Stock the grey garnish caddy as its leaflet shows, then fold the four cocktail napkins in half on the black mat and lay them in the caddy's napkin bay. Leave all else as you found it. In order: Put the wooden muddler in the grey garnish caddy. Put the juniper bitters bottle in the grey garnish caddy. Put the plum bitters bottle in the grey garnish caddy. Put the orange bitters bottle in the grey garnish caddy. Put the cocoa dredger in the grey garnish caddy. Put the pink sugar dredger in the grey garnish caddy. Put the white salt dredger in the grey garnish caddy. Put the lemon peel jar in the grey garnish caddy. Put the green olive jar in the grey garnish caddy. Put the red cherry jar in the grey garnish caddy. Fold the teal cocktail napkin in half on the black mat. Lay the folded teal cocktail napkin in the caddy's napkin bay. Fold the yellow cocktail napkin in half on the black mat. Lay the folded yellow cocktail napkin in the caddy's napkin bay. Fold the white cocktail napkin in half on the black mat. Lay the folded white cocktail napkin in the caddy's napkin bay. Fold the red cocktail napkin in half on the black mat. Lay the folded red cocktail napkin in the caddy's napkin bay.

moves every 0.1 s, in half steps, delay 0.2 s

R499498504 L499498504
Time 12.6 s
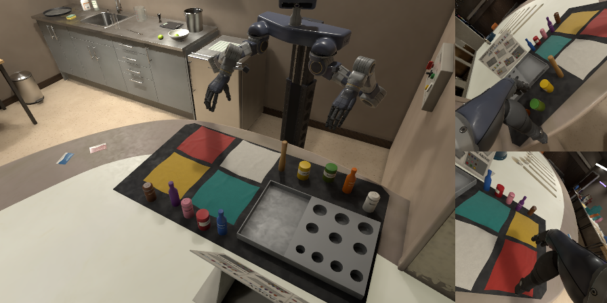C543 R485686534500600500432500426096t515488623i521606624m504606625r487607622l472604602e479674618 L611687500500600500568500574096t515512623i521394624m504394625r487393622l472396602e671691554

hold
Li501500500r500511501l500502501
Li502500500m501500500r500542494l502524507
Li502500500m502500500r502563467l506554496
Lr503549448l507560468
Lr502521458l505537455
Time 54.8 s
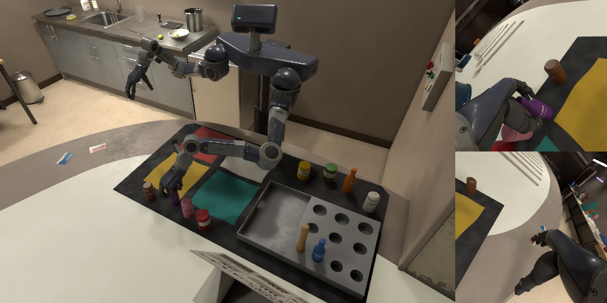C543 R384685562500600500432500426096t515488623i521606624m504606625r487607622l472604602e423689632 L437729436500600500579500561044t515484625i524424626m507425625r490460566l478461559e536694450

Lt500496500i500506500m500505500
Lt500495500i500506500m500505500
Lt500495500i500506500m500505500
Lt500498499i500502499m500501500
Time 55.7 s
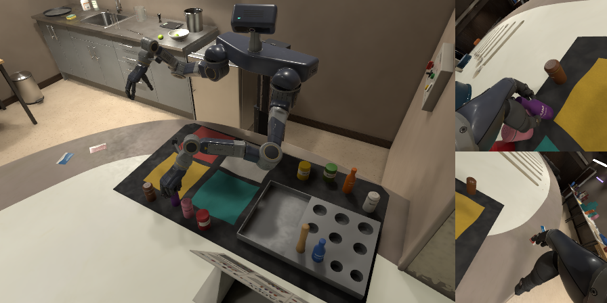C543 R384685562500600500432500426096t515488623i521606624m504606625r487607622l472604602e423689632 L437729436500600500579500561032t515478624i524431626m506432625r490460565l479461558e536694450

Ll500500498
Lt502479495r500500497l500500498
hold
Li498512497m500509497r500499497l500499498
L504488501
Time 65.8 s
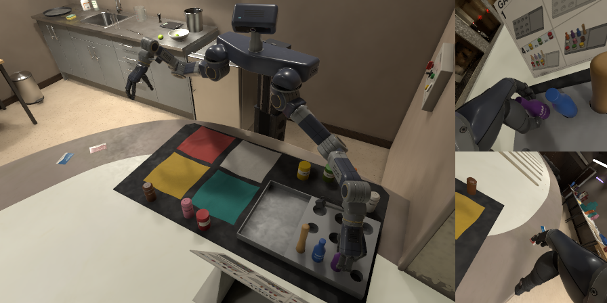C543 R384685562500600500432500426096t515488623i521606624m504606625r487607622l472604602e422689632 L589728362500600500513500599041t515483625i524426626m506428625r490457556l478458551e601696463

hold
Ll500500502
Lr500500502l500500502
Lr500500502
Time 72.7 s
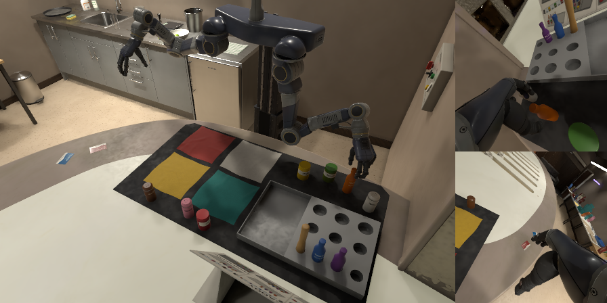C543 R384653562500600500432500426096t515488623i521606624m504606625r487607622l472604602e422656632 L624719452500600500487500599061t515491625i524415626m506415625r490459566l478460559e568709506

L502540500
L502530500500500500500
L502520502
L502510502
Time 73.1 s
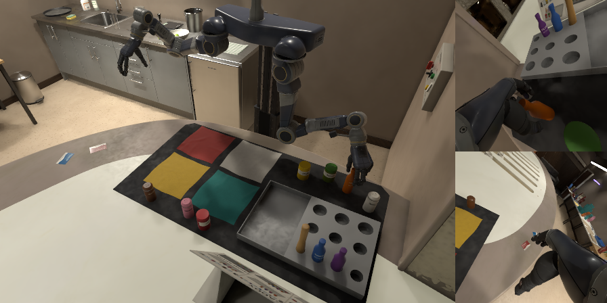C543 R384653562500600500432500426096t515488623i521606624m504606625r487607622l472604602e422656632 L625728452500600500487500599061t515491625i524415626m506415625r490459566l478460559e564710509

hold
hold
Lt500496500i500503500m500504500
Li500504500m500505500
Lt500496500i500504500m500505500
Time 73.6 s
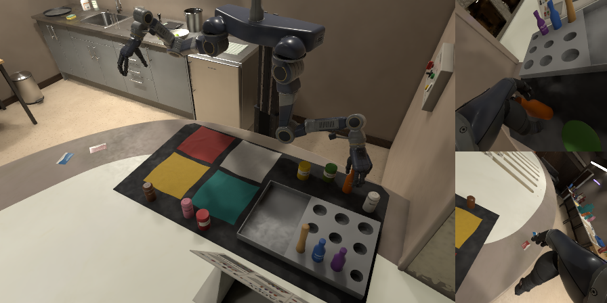C543 R384653562500600500432500426096t515488623i521606624m504606625r487607622l472604602e422656632 L625729452500600500487500599060t515491625i524416626m506416625r490459566l478460559e564710510

Lt500496500i500505500m500505500
Lt500496500i500505500m500505500
Lt500496500i500506500m500505500
Lt500496500i500506500m500505500
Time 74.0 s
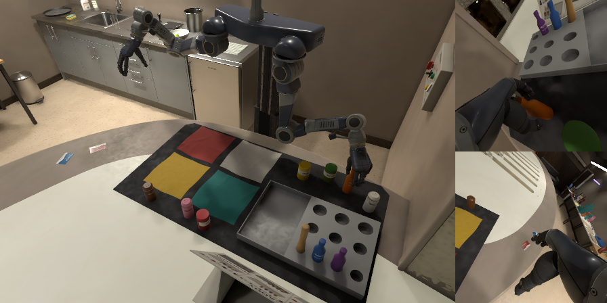C543 R384653562500600500432500426096t515488623i521606624m504606625r487607622l472604602e422656632 L625729452500600500487500599049t515486625i524421626m506422625r490459566l478460559e564710510

Lt500496500i500506500m500505500
Lt500496500i500506500m500505500
Lt500495500i500507500m500505500
Lt500495500i500507500m500505500
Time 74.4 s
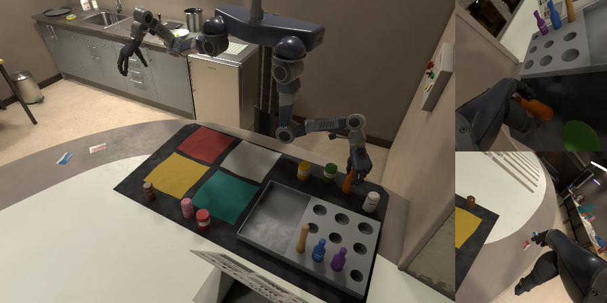C543 R384653562500600500432500426096t515488623i521606624m504606625r487607622l472604602e422656632 L625729452500600500487500599036t515481625i524430626m506429625r490459566l478460559e564710510

Lt500500499i500502500m500505500
Lt500492498i499505498m500503499l501500500
Lt501483496i498508497m500505497r500500497l501500498
Lt502476495i498511497m500507497
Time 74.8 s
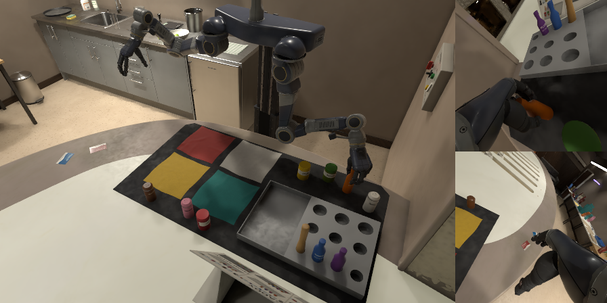C543 R384653562500600500432500426096t515488623i521606624m504606625r487607622l472604602e422656632 L625729452500600500487500599033t515481624i524433626m506433626r490459566l478460559e564710510

Lt502478495m500508497r500500497l501500497
Lr500500497
Li498512497l501500498
Lm500509497r500500497l500500498
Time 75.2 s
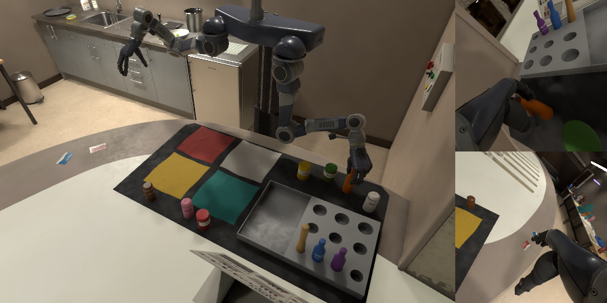C543 R384653562500600500432500426096t515488623i521606624m504606625r487607622l472604602e422656632 L625729452500600500487500599031t515478624i524432626m506432625r490460561l479460556e564710510

L504496501
L504484501r500499497l500500498
L502466500
L502446500r500499498l500499498
L502430500
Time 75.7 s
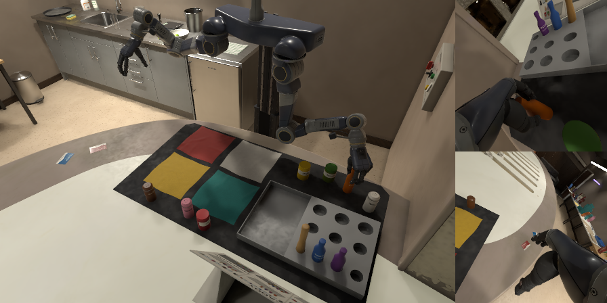C543 R384653562500600500432500426096t515488623i521606624m504606625r487607622l472604602e422656632 L625728452500600500487500599031t515478624i524433626m506432625r490459559l479460554e564710509

L502416500
L501410496r500499499l500499499
L496416477
L492430456
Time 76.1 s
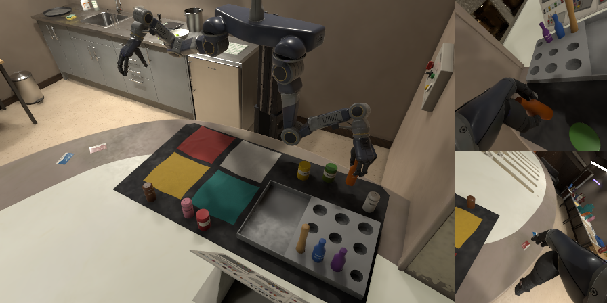C543 R384653562500600500432500426096t515488623i521606624m504606625r487607622l472604602e422656632 L625713452500600500487500599031t515478624i524433626m506432625r490459557l478459552e570708503

L486456432502498502500
L483482417
L482496411500498500500
L482498411498498500500
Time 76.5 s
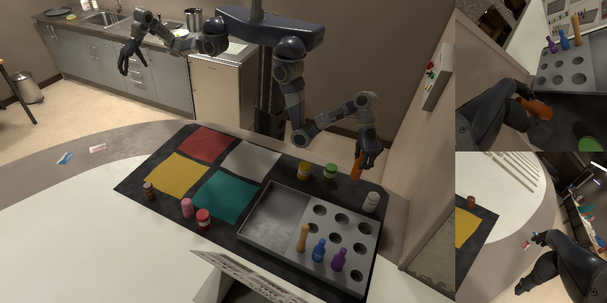C543 R384653562500600500432500426096t515488623i521606624m504606625r487607622l472604602e422656632 L623699443500600501486499599031t515478624i524433626m506432625r490458556l478458551e579704493

L482500411498496500500
L482502411
L480502411
L482500411498498500500
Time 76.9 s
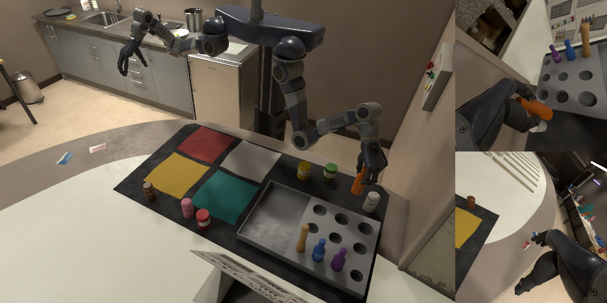C543 R384653562500600500432500426096t515488623i521606624m504606625r487607622l472604602e422656632 L618699420499600501484499599031t515478624i524433626m506432625r490458556l478458551e579699483

L482500411498496500500e504478466
L482500411
L482500413
L482500413498498500500
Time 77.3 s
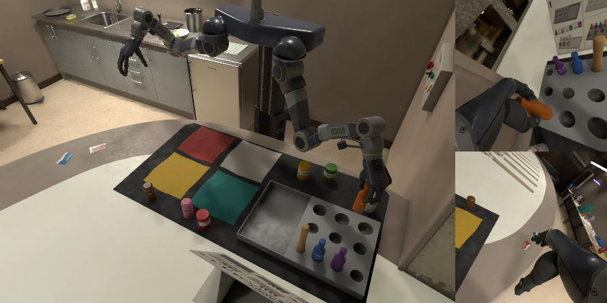C543 R384653562500600500432500426096t515488623i521606624m504606625r487607622l472604602e422656632 L614699403499600501483499598031t515478624i524433626m506432625r490458556l478458551e579696477

L482500411498496500500
L482500411
L482500411498498498500
L482502411
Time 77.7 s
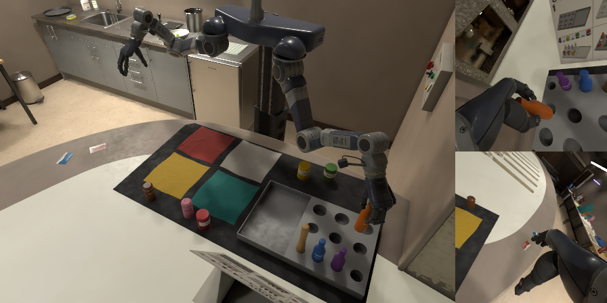C543 R384653562500600500432500426096t515488623i521606624m504606625r487607622l472604602e422656632 L609700383499600501481499598031t515478624i524433626m506432625r490458556l478458551e579688468

L482504413496496499500
L483512419
L488536443
L496558469
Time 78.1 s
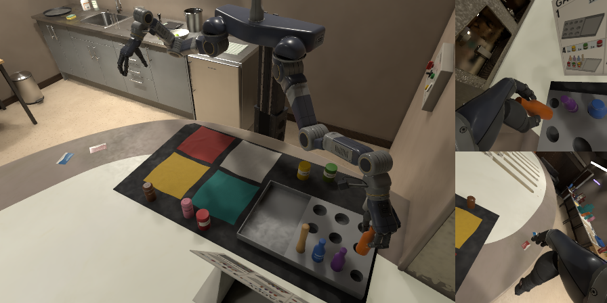C543 R384653562500600500432500426096t515488623i521606624m504606625r487607622l472604602e422656632 L605701363500600501479499598031t515478624i524433626m506432625r490458556l478458551e578676457

L500562490
L502554500
L501542504
L501528504
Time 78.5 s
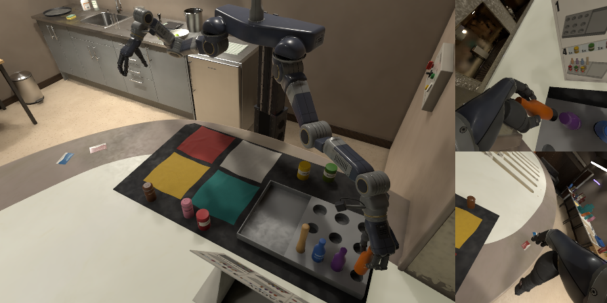C543 R384653562500600500432500426096t515488623i521606624m504606625r487607622l472604602e422656632 L603711354500600501479499598031t515478624i524433626m506432625r490458556l478458551e578670454

L502512502
hold
hold
hold
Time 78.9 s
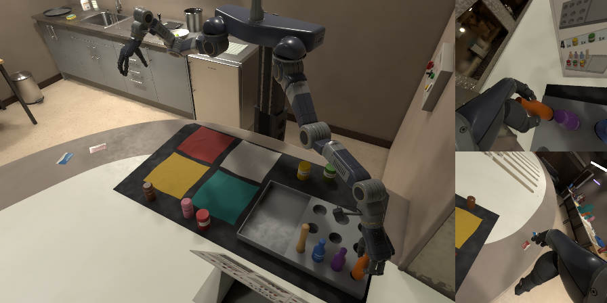C543 R384653562500600500432500426096t515488623i521606624m504606625r487607622l472604602e422656632 L603719354500600500479500598031t515478624i524433626m506432625r490458556l478458551e577671454

L499496504
hold
L499498504
L499502504
L499504504
L500508502
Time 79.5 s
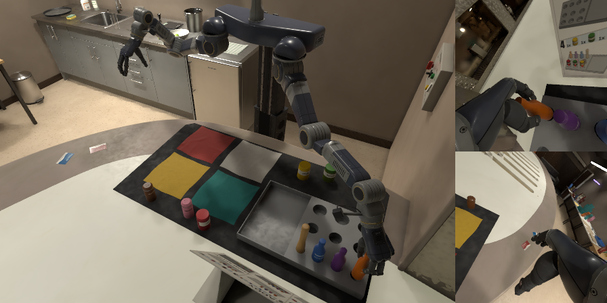C543 R384653562500600500432500426096t515488623i521606624m504606625r487607622l472604602e422656632 L603719354500600500478500598031t515478624i524433626m506432625r490458556l478458551e577672454

L502508502
L502508502
L501508504
L499508504
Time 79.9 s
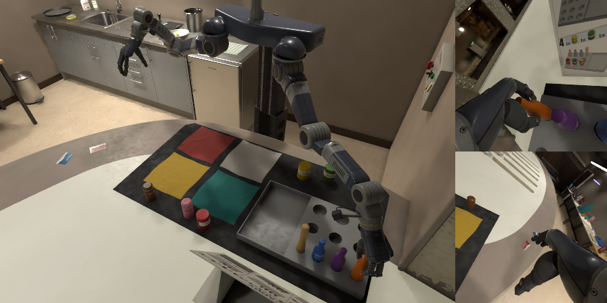C543 R384653562500600500432500426096t515488623i521606624m504606625r487607622l472604602e422656632 L603721354500600500479500598031t515478624i524433626m506432625r490458556l478458551e577672454

L500508502
L500508502
L501506504t503480495m499509496r499499499
L501508504
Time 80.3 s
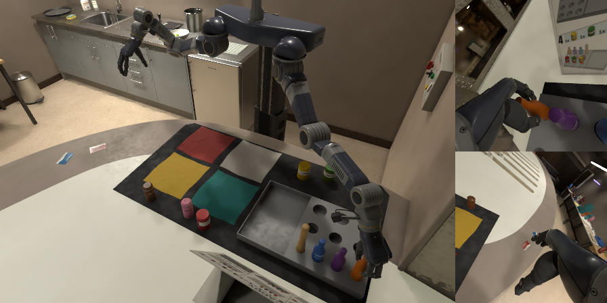C543 R384653562500600500432500426096t515488623i521606624m504606625r487607622l472604602e422656632 L603724354500600500478500598031t515478624i524433626m506432625r490458556l478458551e577672455

L502508502
L500508502
L499508504
L499508504
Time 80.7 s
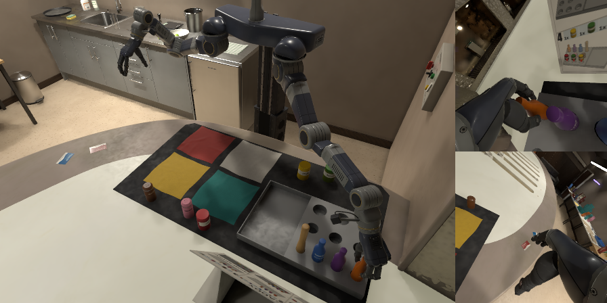C543 R384653562500600500432500426096t515488623i521606624m504606625r487607622l472604602e422656632 L603726354500600500478500598031t516478624i524433626m505433625r490457556l478458551e577672454

L502506502
L502506502
L499508504
L500498502
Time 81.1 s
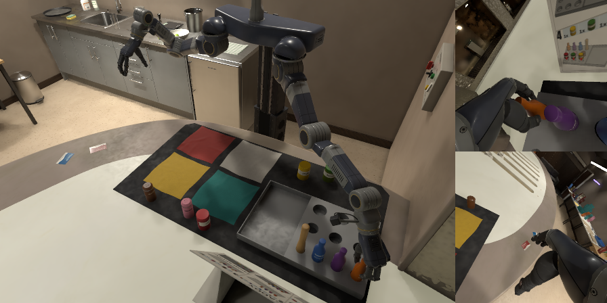C543 R384653562500600500432500426096t515488623i521606624m504606625r487607622l472604602e422656632 L603728354500600500478500598031t515478624i524433626m505433625r490457556l478458551e577671454

hold
hold
hold
Lt501480495m501508497
